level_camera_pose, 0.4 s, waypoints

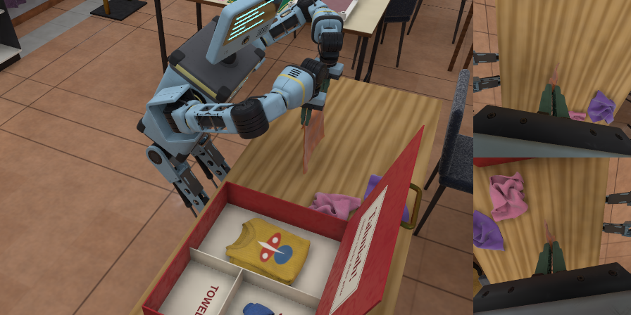R 246 987 1281, -2 100 -1, -94 -2 33, 5. L 343 988 1484, 0 100 0, 88 0 -47, 4. Base. Camera 2056, 0 67 74, 100 0 0
R562747570498600499406498533005 L586747621500600500588500453004 B500500500

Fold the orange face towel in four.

R562747570498600499406498533003 L586747621500600500588500453002
